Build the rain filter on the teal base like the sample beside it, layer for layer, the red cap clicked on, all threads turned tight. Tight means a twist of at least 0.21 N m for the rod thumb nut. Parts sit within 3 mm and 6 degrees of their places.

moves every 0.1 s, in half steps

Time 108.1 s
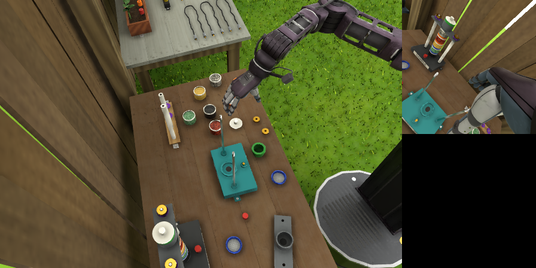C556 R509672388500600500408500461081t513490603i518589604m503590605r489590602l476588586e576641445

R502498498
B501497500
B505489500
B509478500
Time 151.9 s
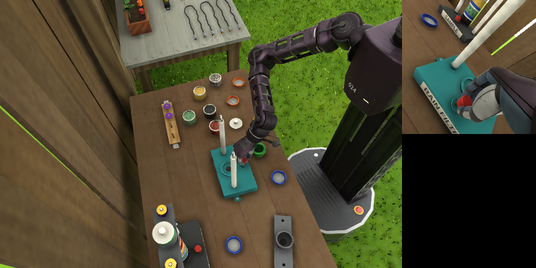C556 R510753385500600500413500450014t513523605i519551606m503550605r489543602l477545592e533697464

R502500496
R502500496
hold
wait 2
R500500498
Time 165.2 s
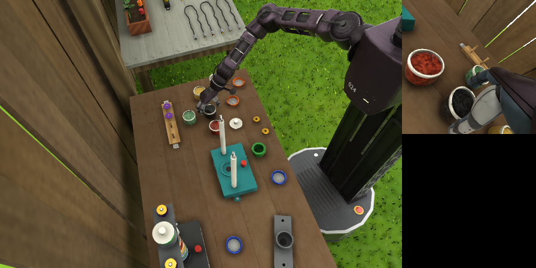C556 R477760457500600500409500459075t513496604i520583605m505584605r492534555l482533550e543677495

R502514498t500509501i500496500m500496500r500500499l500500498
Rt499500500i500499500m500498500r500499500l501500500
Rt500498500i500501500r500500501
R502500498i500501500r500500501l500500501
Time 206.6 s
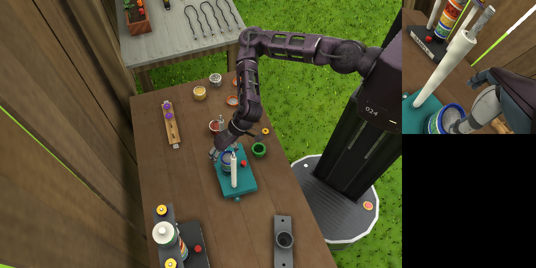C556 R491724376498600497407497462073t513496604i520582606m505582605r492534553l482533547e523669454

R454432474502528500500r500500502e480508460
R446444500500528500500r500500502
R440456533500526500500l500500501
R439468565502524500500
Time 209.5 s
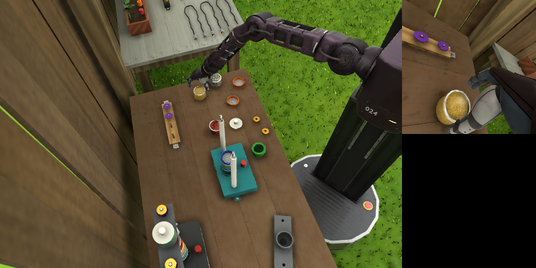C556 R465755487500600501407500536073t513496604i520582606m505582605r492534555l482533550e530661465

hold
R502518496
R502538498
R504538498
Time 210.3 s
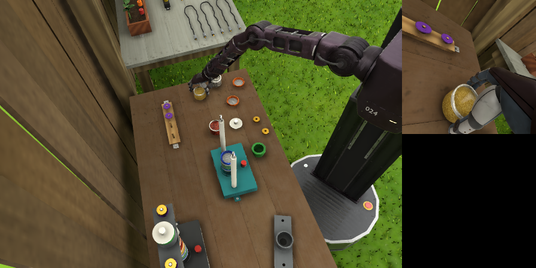C556 R465762487500600500407500537073t513496604i520582606m505582605r492534555l482533550e529669463

R504500496
hold
hold
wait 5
Rt500506500i500497500m500495500
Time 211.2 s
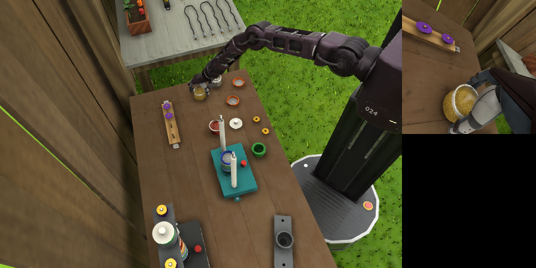C556 R465762487500600500407500537072t513497604i520582606m505582605r492534555l482533550e529669463

hold
Rt500506500i500497500
Rt500505500i500497500m500495500
Rt500506500i500497500m500495500
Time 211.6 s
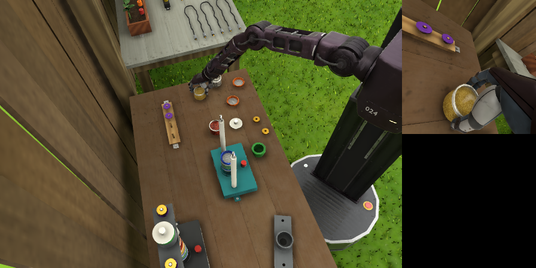C556 R465762487500600500407500537059t513504604i520577606m505575605r492534555l482533550e529669463

Ri500497500m500495500
Rt500505500i500497500m500495500
Rt500499500i500497500m500500499
Ri500497500
Ri500497500
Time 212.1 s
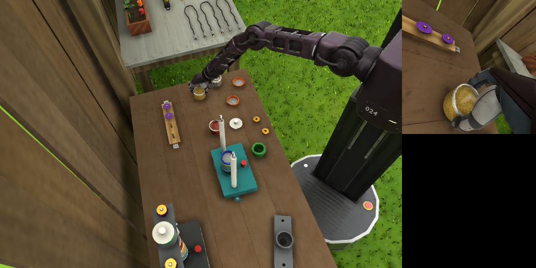C556 R465762487500600500407500537055t513505604i520573606m505573605r492534555l482533550e529669463

Ri500497499
Rt500502500i500501499
Rt500507500i500499500m500497500
Rt500512500i500497501m500495500r500500497l500500498
Rt500513500i499495501m500494500l501500498
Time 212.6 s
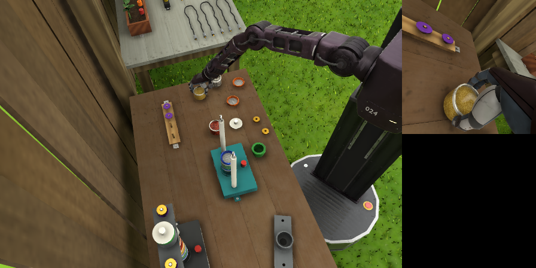C556 R465762487500600500407500537053t513507604i520573605m505573605r492534555l482533549e529669463

Ri499494500
R506488496t501512499i499493499m500493499r500500498l501501498
R504472494r500500498
R502454476500496500500i500494500r500500498l500500498
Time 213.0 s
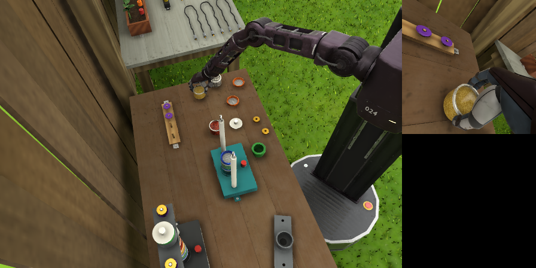C556 R465760486500600500407500537052t513507605i520572605m505572605r492534551l483534547e529666464

R500438448500492500500
R497432424500488500500r500500498l500500498
R497434412500484500500
R497438406500484500500e498446496
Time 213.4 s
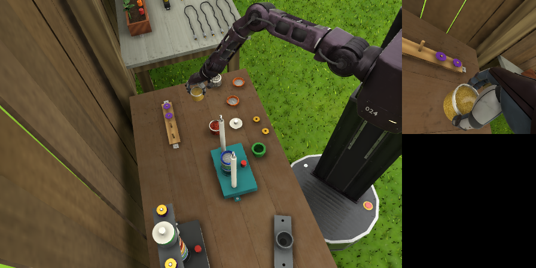C556 R464747473500600501404500529052t513507605i520572606m505572605r492534549l482534545e530652466

R495440402498484500500t500512499r500501498l500501498e494450488
R495442400498484500500e496458488
R495442398500484500500
R495440400500482500500
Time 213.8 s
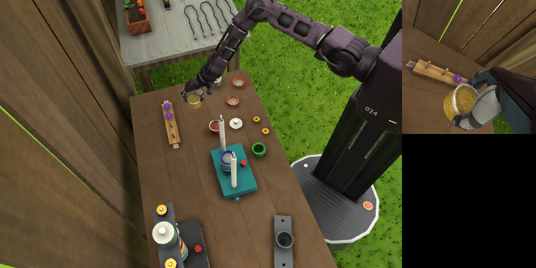C556 R462735452500600500402499518052t513507605i520572606m505572605r492535548l482535543e529642463

R495440402500482500500r499501499
R497442402498484500500
R501444402498484500500
R505444402500482500500
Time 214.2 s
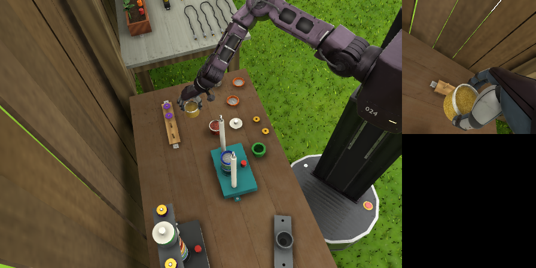C556 R461721429500600500400500504052t513507605i520572606m505572605r491536547l482535543e529638461

R509446398500482500500
R517454398498482500500e488510488
R525464396498482500500e486524490
R535472394500482500500e482538488
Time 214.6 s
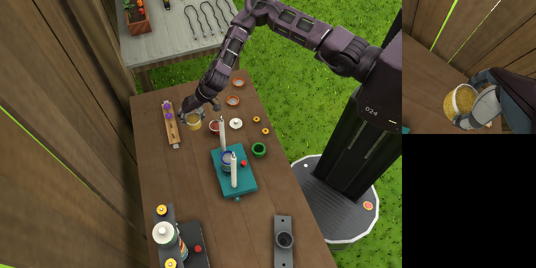C556 R464713409500600500400500492052t513507605i520572606m505572605r491536547l482535543e527640459

R541478398500482500500e478526476
R551486400498482500500e476490460
R559494401498480500500
R567506411498476500500
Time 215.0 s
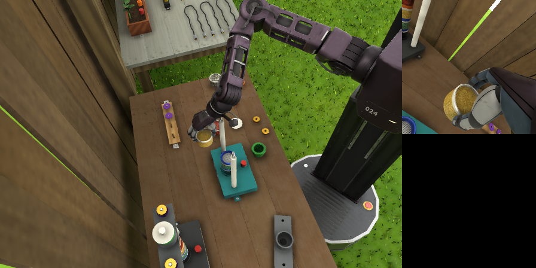C556 R476711386500600501403500477052t513507605i520572606m505572605r491536547l482535543e521639451

R573520431498474500500
R574534459498474500500
R572548489498474500500
R560554505498478500500e500532514
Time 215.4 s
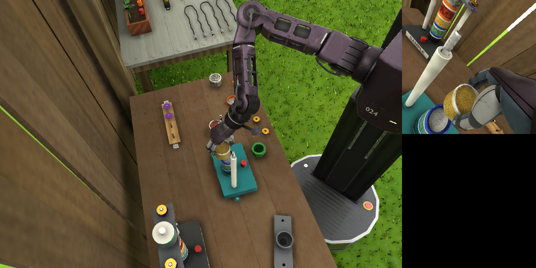C556 R491719380499600501409500459052t513507605i520572606m505572605r491536547l482535543e519640447

R538548510498486498500
R520532506500492498500
R506514502
R502502500
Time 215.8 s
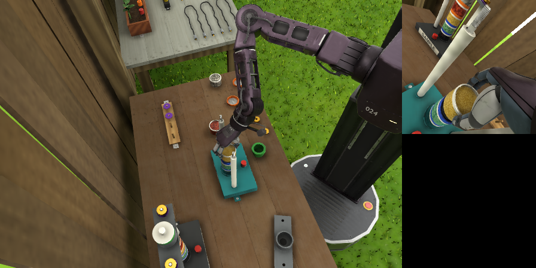C556 R495725381500600500411500454052t513507605i520572606m505572605r491536547l482535543e519643448

hold
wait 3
R498500500
hold
hold
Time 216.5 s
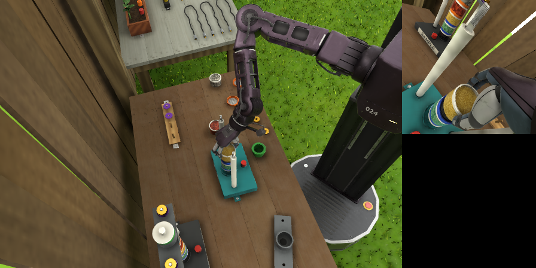C556 R494725381500600500411500454052t513507605i520572606m505572605r491536547l482535543e519643448

hold
R502508498
R504516498
R502518498
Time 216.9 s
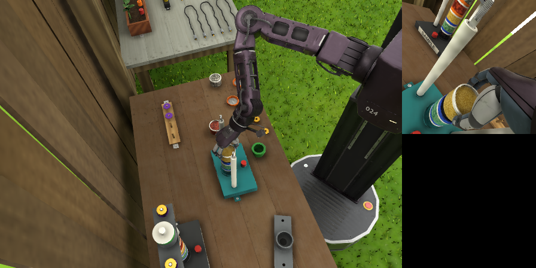C556 R494727381500600500411500454052t513507605i520572606m505572605r491536547l482535543e518644447

R502516498
R502512498
hold
R502500500
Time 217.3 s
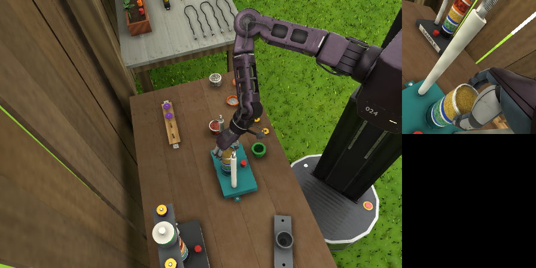C556 R494730381500600500411500454052t513507605i520572606m505572605r491536547l482535543e517645445

R502500500
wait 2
Rt500506500i499497500m500497500
R502500500500502500500t500500501i500499500m500499500
Rt500498500i500502500m500502500
R502496498t500496500i500505500m500504500
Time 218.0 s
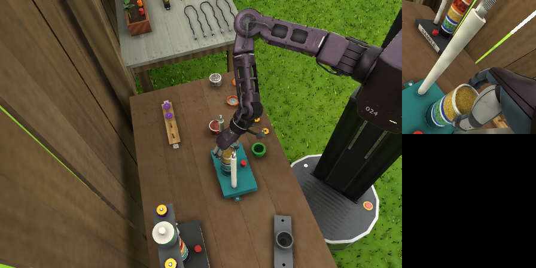C556 R494730381500600500411500455054t513506605i520572606m505572605r491536547l482535543e517645446

R502482498t500491499i500510500m500510500r500500501l500500501
R506466498500496500500i500508500m500508500r500499505l501498502
R516458500500488500500i500504500r500499504l500499504
R526456502500482502500t500498500l500499503
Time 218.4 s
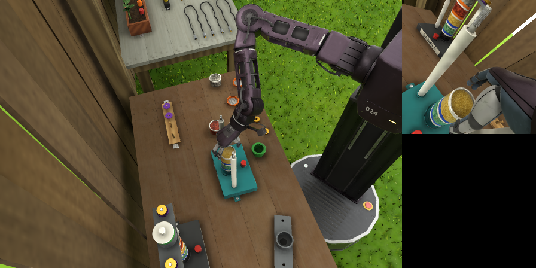C556 R496724381500600500412500452072t513497604i520582606m505581605r491534550l482533545e520644450

R538464506500474502500r501498503e528508550
R550476510500466500500l500500501e528494542
R552490522500464500500r500499503l501500501e526458524
R546500540500468500500r500501503l501500503e528432516
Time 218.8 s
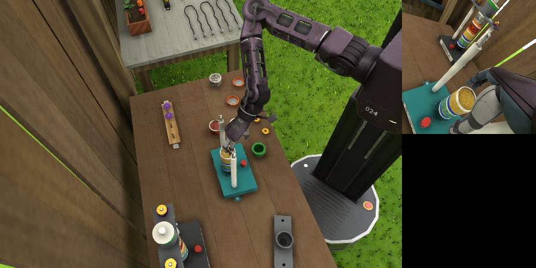C556 R505719384499600499425499433072t513497604i520582606m505582605r492533553l482533547e525641458

R539512568500476500500
R531522590502484498500
R521530604502492498500
R515534610
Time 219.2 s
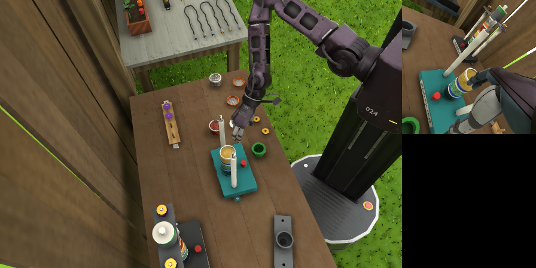C556 R511722398499600499435499424072t513497604i520582606m505582605r492534556l482533550e534630464

R509536610502502500500
R505538608502504498500
R503538608502506498500
R503540608502508500500
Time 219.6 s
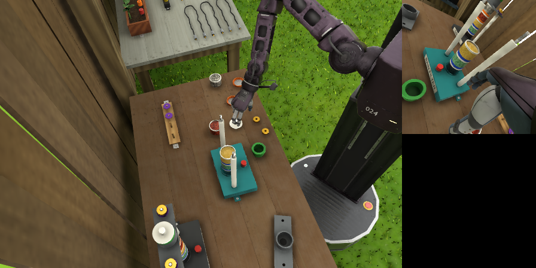C556 R512729421500600499434499425072t513497604i520582606m505582605r492534556l482533550e547633476

R503540606502508500500
R501540604502508500500
R501540606502510500500
R501540604502510498500
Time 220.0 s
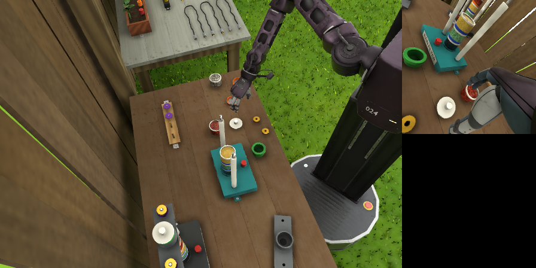C556 R512739447499600499429499430072t513497604i520582606m505582605r492534556l482533550e562643486

R503540604502508498500
R503538604502508500500
R503536604500510500500
R501536604500510500500
